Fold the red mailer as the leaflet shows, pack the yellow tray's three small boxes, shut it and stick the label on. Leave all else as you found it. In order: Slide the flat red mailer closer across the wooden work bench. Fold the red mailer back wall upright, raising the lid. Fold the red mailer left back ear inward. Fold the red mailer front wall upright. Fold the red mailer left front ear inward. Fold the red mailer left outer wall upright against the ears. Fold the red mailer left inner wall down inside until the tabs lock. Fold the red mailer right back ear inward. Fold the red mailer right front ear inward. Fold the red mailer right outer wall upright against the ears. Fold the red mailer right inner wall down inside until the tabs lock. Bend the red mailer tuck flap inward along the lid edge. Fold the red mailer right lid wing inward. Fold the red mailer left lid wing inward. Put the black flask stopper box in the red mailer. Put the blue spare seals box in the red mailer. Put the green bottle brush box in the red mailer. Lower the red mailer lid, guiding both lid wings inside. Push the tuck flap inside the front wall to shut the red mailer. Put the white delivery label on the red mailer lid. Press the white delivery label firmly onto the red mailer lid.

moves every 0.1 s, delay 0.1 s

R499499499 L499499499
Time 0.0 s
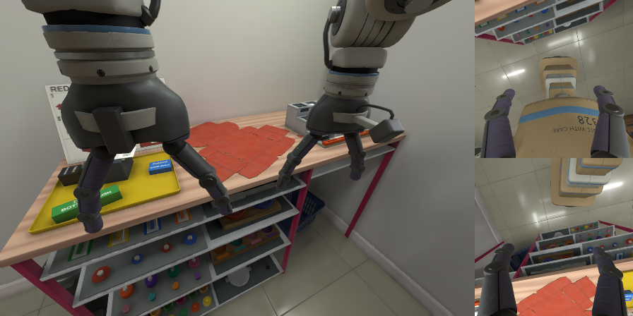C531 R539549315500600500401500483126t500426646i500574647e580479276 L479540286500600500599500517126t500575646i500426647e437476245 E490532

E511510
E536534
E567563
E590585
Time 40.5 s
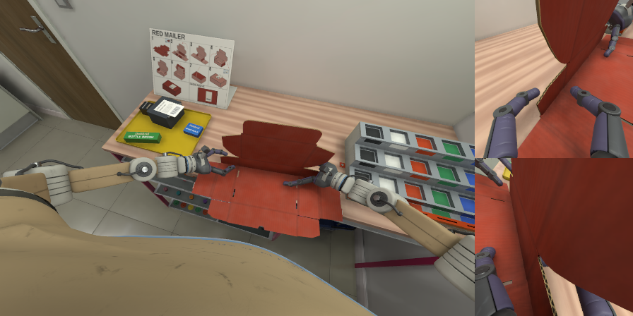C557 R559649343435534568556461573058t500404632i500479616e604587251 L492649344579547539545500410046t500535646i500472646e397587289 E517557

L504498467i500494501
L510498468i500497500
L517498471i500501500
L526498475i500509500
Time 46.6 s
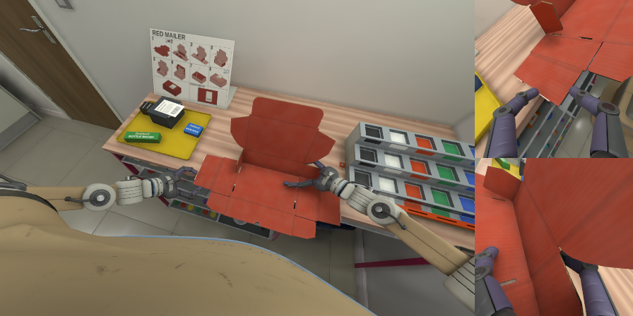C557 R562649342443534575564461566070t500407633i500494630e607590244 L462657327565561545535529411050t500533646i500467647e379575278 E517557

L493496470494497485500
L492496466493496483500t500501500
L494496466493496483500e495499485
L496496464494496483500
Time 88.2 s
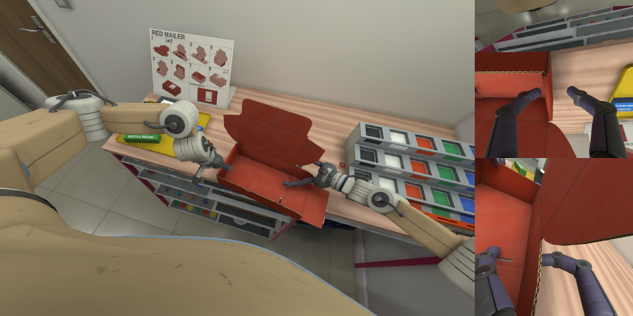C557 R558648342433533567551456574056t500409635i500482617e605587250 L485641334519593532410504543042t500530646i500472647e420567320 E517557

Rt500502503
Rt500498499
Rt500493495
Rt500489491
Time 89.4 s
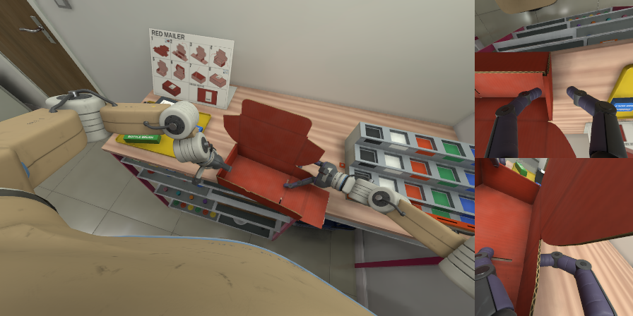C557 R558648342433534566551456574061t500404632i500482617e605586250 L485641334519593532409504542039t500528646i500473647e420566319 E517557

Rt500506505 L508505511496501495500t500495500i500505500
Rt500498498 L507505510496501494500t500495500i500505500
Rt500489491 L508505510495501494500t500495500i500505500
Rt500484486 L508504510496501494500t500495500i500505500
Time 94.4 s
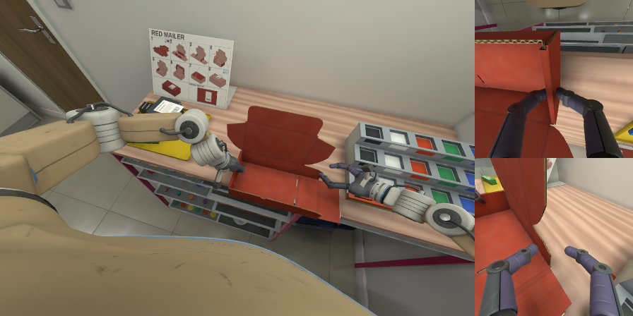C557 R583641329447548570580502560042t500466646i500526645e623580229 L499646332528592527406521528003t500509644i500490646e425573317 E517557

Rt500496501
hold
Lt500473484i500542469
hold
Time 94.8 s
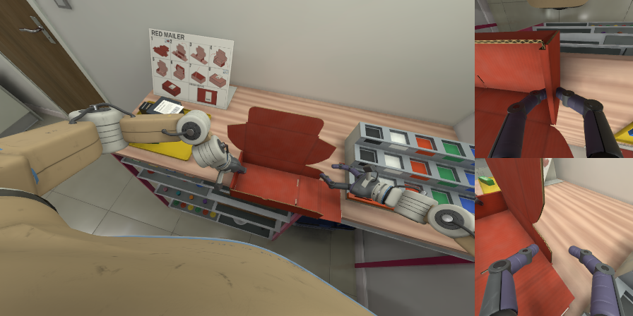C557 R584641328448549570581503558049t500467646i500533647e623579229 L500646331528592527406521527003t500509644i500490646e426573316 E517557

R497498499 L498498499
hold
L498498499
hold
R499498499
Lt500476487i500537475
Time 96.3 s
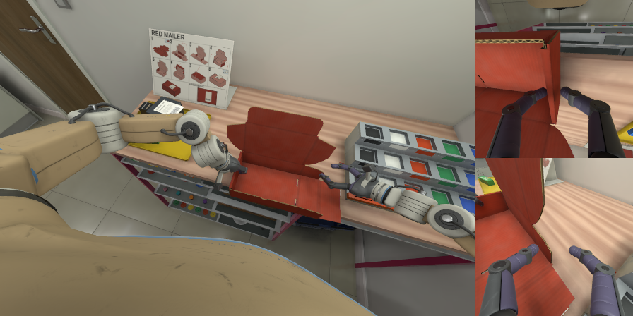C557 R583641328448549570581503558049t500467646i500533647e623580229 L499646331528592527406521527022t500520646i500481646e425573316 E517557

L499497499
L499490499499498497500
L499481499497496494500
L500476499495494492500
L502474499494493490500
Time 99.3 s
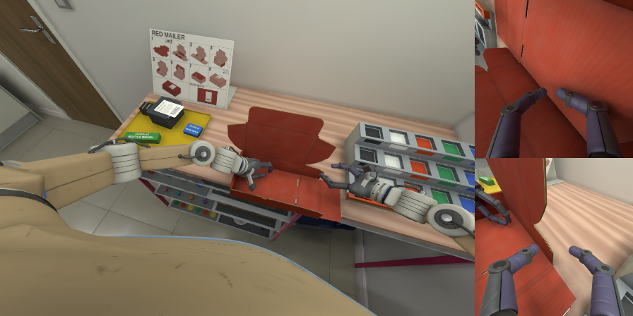C557 R584641329448549570581503558049t500467646i500533647e624580230 L528656334564574520429567479013t500510642i500481646e431588305 E517557

Lt500521508
Lt500524509
R499500500 Lt500527509
R492510501502499500500 L500510499t500529509
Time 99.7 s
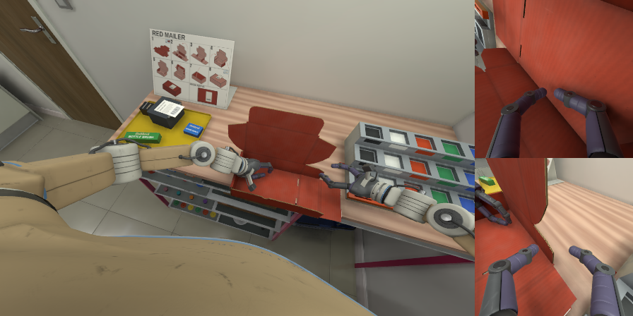C557 R584641329448549570581503558049t500467646i500533647e624580230 L528657334564574520429567479011t500508641i500481646e431588305 E517557

R483522503504498499500 L500512499t500531509
R475523504 L500513499t500534509
R472514504 L500513499t500536509
R476505494 Lt500539509
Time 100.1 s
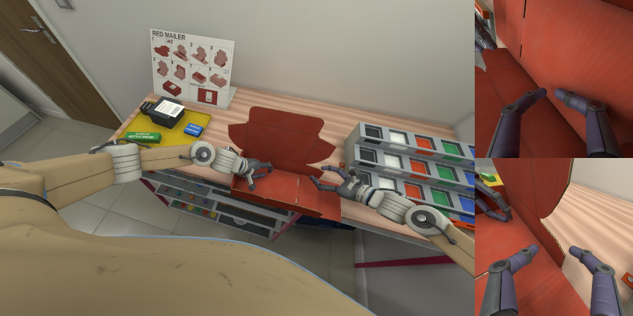C557 R576649331447547570580501560049t500467646i500533647e619585233 L529657335565574520429568479012t500509642i500481646e432588306 E517557

R484500481 Lt500540508
R486499473 L500514499t500542508
R484499473 Lt500543507
R478499478e501502483 L499514499t500543507
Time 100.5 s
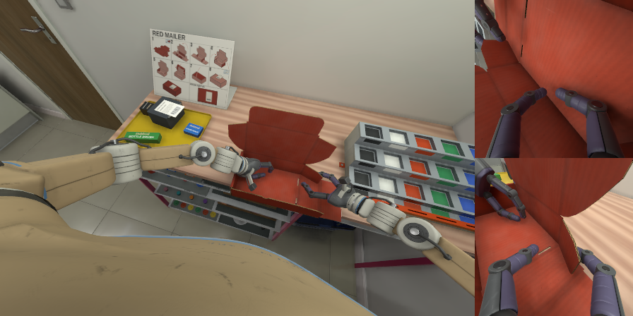C557 R568649323447547571580500560052t500467646i500535647e617587228 L529656335565574520429568479013t500511642i500481646e432588306 E517557

R473498484i500497499e497504489 Lt500543507
R469498492i500496499e492508496 Lt500543507
R468499499e488510501 Lt500543506
R470499508i500496499e485511509 L498515499
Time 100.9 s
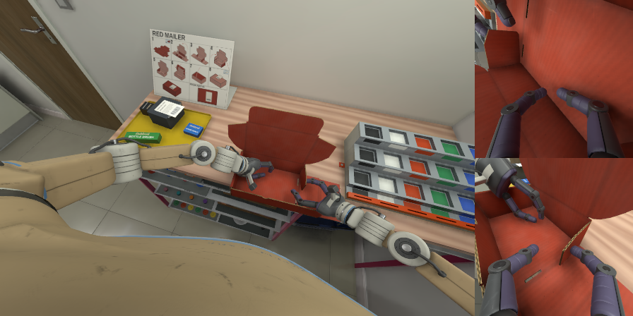C557 R557649317447547571580501560051t500467646i500535647e616589223 L529656335565574520429568479015t500513642i500481646e432588306 E517557

R472499514e484510514 Lt500544506
R478500518e485508517 L498515498
R486500519i500498500 L497515498
R490500519
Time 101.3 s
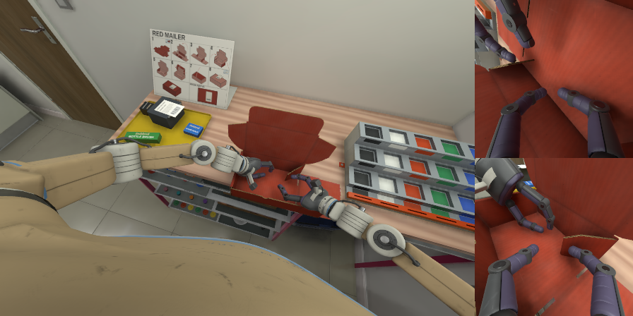C557 R547649323447547571580501560048t500467646i500532646e610593228 L529655335565574520430568479017t500514643i500481646e432588306 E517557

R493499517i500499501
R496499511i500500501
Ri500501501
hold
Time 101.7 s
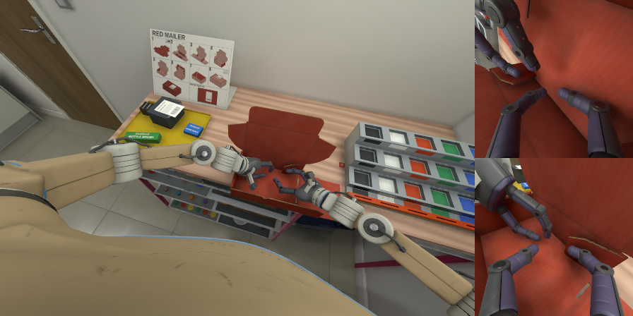C557 R544649328447547571580501560047t500467646i500531646e606594233 L529655335565573520430568479017t500515643i500481646e432588306 E517557

Ri500502501
Ri500502500
Ri500503500
R501500501
R502501502i500503500
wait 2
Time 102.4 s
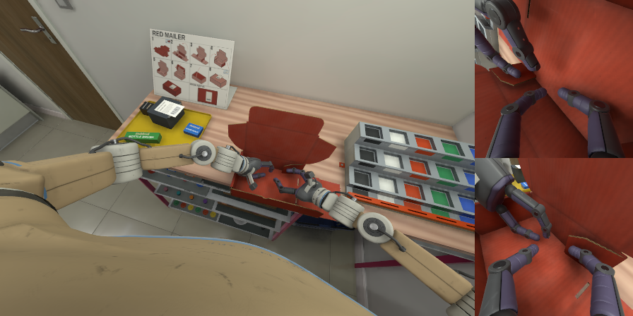C557 R544649329447547571580501560049t500467646i500532647e606594234 L529655335565573520430568479017t500515643i500481646e432588306 E517557

R501497497i500502500
R506489483498503498500
R512479467495506496500i500502500
R515471460492507495500
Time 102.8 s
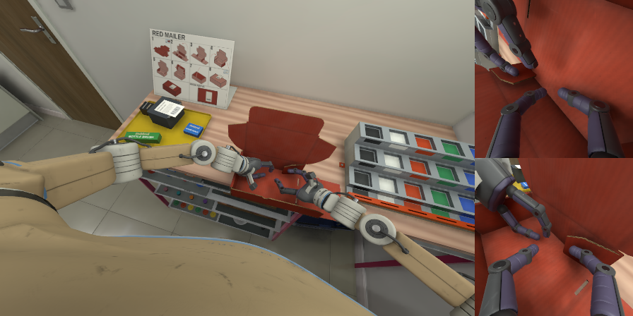C557 R546648326449548571581500559050t500467646i500533647e608594231 L529655335565573520430568479017t500515643i500481646e432588306 E517557

R515469459491506495500i500501500 L497515498
R514475459492505495500i500499500e526479476
R513482454493503495500
R512491451494502496500
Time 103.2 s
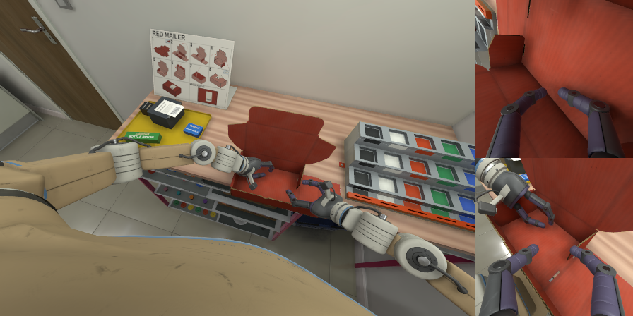C557 R552637309459560569586500551051t500467646i500535647e619587219 L529655335565573520430568479018t500515643i500481646e432588306 E517557

R510500452494501497500i500499500
R508515459494500497500
R505527471495499497500
R503527493496500498500
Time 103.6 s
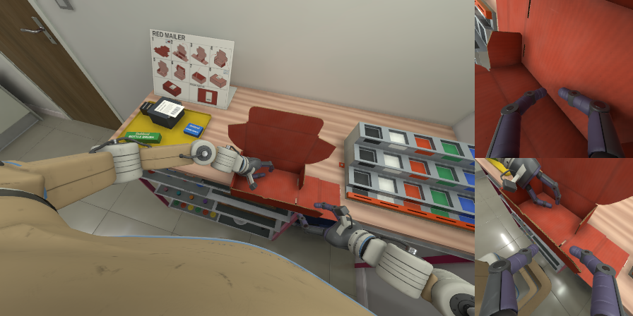C557 R557638290464568564587500549050t500467646i500534647e625580207 L529655335565573520430568479018t500515643i500481646e432588306 E517557

R501519514
R499510527499500499500
R496504529 Lt500541506
R489500527498500499500
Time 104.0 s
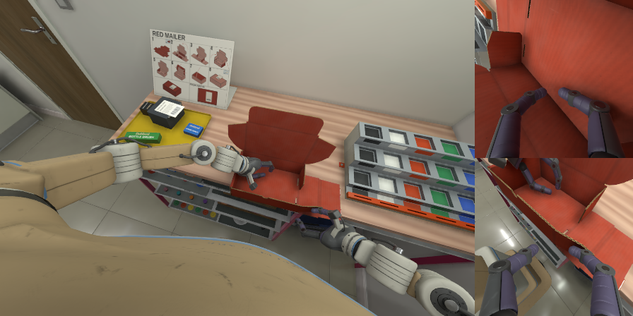C557 R558646292465570562587500549049t500467646i500532646e622584209 L529655335565573520430568479018t500515643i500481646e432588306 E517557

R482499523497500499500
R476499517497500498500e486513526 Lt500540505
R474499512497500498500e484513523
R474498508497500499500 L496515498
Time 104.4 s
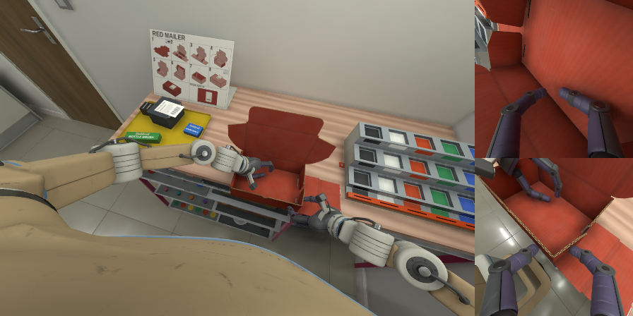C557 R551647301466573560587500549050t500467646i500533646e617589219 L529655335565573520430568479018t500516643i500481646e432588306 E517557

R475498505497499499500
R477498504498499499500
R479498503498500499500
R486499501
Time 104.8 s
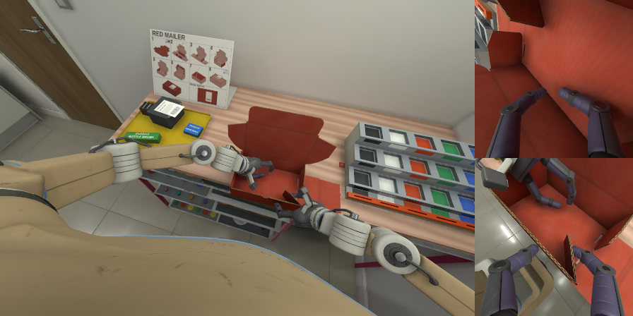C557 R541646303467576557587500550051t500467646i500535647e609594226 L529655335565573520430568479018t500516643i500481646e432588306 E517557

Ri500498500
hold
hold
R520489497502500501500i500498500
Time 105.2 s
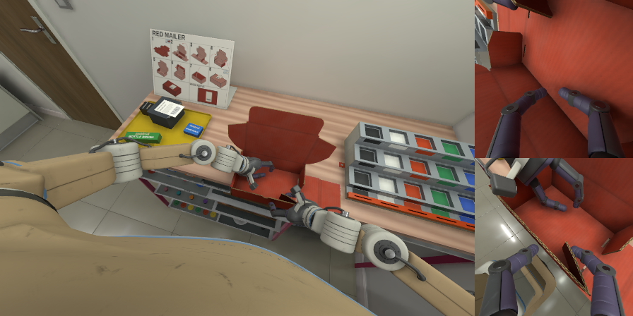C557 R538646304468576556587500549051t500467646i500534647e607595228 L529655335565573520430568479018t500516643i500481646e432588306 E517557

R539479492505500503500i500497500e537477478 Lt500539506
R547476483507500504500e544468466
R545481476508499505500i500499500
R543494470508499505500i500501500
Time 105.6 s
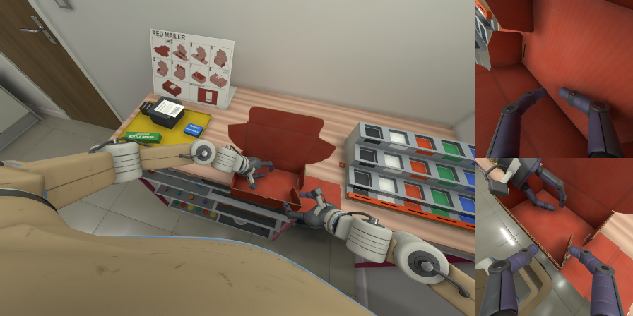C557 R548640301466573560587500549049t500467646i500533647e619587219 L529655335565573520430568479018t500516643i500481646e432588306 E517557

R541507468509501505500
R541516467510503505500 L496515498
R538519470511506504500
R528520480510511502500
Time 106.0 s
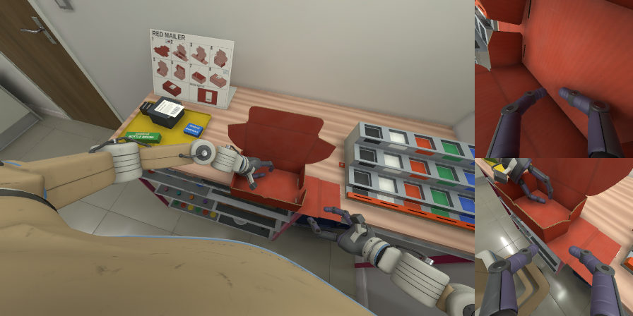C557 R567640288461562569587501548049t500467646i500533647e628574201 L529655335565573520430568479019t500516644i500481646e432588306 E517557

R516520490509516501500
R509521496508519501500
R505520499507519501500 Lt500538505
R504519500506519501500
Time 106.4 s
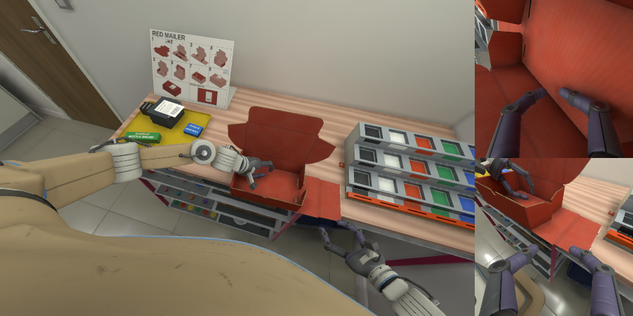C557 R576648282472551581594499534049t500467646i500533647e622578191 L529655335565573520430568479019t500516644i500481646e431588306 E517557

R504519500506519501500
R505519500507519500500
R505519500507519500500
R504519501506519501500
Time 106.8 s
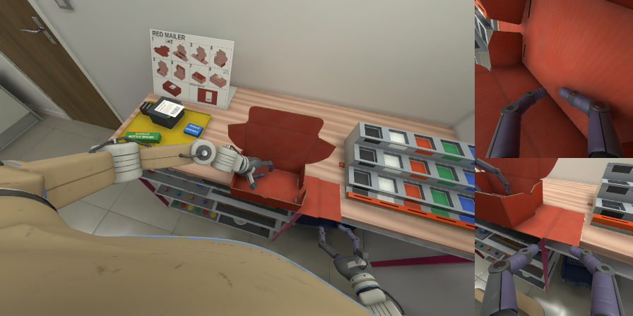C557 R580657282497542591600498504049t500467646i500533647e606589187 L529655335565573520430568479019t500516644i500481646e432588306 E517557

R503518501506518501500e457522506
R502511501504512500500e472514506
Re488505503
hold
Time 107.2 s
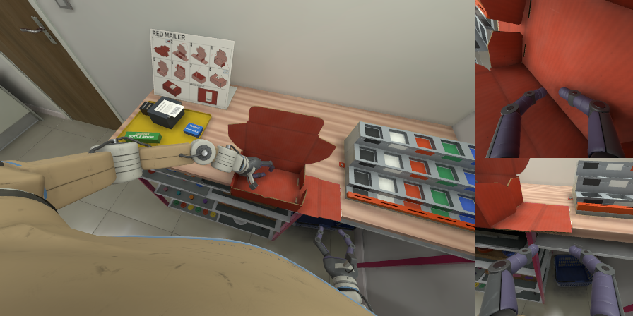C557 R582663282518534593598500481050t500467646i500533647e590598188 L529655335565573520430568479019t500516644i500481646e432588306 E517557

hold
hold
R500500501 Lt500537506
R502500507
R505500518
